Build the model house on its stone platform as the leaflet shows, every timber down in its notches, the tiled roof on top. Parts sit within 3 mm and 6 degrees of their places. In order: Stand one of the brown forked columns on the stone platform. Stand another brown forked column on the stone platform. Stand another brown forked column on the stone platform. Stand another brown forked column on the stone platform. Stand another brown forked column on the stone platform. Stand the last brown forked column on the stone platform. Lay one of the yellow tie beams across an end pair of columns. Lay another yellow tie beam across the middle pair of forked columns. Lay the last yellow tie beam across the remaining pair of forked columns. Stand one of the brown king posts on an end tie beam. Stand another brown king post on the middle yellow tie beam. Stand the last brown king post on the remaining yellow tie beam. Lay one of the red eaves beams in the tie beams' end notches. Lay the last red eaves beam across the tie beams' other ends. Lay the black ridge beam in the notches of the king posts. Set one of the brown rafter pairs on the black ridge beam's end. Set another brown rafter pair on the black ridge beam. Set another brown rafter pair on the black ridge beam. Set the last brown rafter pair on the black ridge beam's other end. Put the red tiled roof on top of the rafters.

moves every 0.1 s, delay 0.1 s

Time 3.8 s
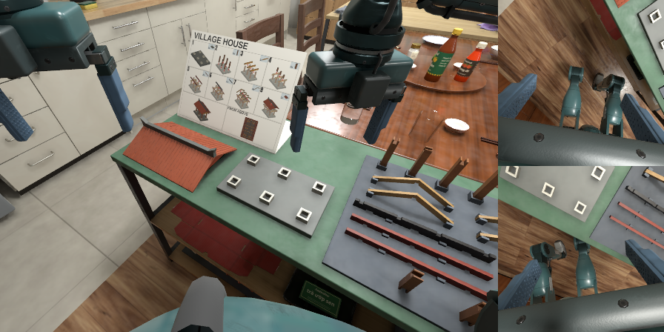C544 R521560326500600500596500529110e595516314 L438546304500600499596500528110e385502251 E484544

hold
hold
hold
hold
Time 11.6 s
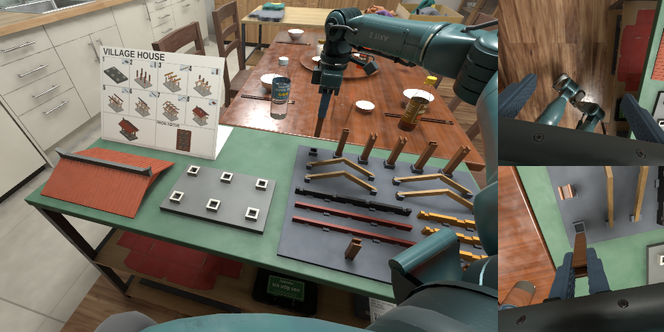C543 R550589396501600499474500403016e584530329 L390559281500600500548500588110e374517209 E474543

R463502482
R457503479
R455503477
R454502477e484494506
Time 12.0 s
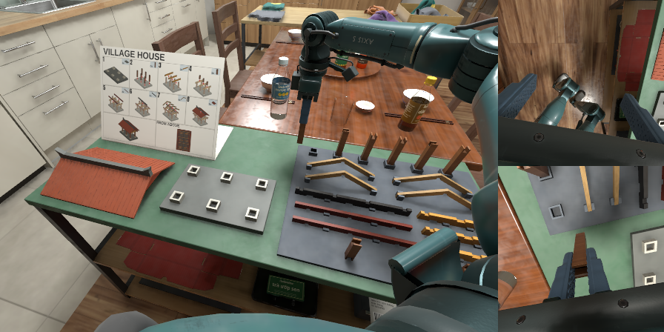C543 R533590387501600500474500403016e581530331 L390559281500600500548500588110e374517209 E474543

R454502478
R455502478
R455503477
R455503477
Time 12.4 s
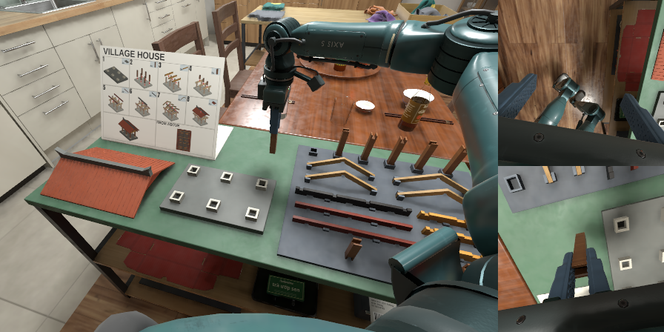C543 R513591377501600500474500403016e571528334 L390559281500600500548500588110e374517209 E474543

R454503477
R454502478
R455503478
R455504477e465497503
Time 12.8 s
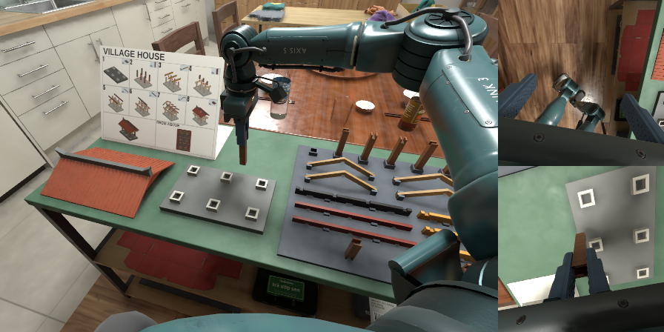C543 R492592367501600500474500403016e558528336 L390559281500600500548500588110e374517209 E474543

R454504477
R454504478500500500500
R455506478
R458507479
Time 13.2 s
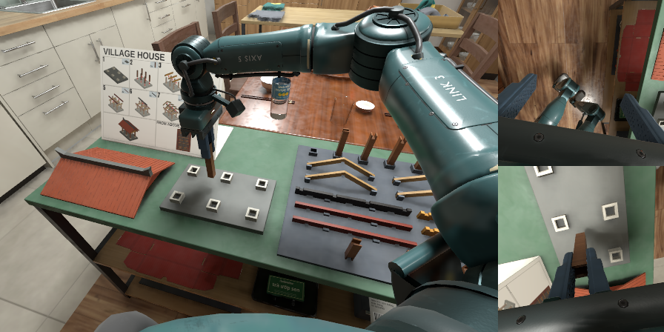C543 R472594357501600499474500403016e540528336 L390559281500600500548500588110e374517209 E474543

R462508481
R469507485
R478506490
R489504495
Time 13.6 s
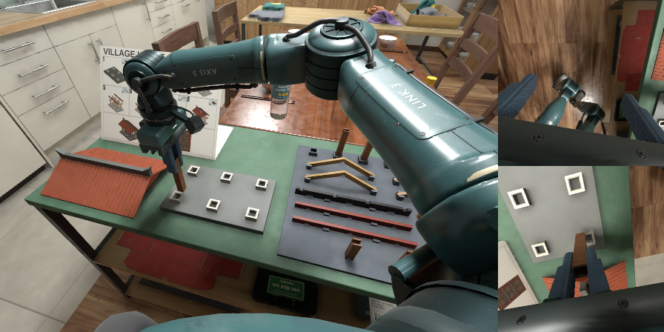C543 R456598349501600500475500403016e528530334 L390559281500600500548500588110e374517209 E474543

hold
hold
hold
R501504501
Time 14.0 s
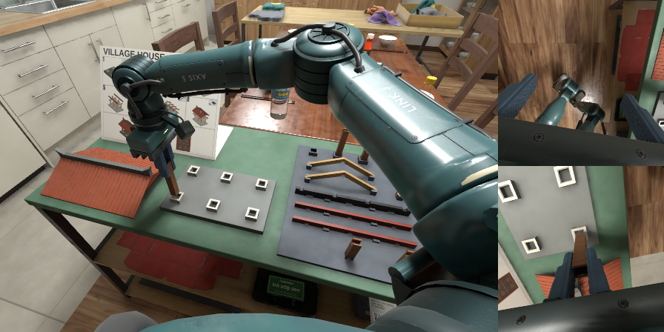C543 R455598348501600500474500403016e527531333 L390559281500600500548500588110e374517209 E474543

R501508501
R501508501
R500506500
R500507500
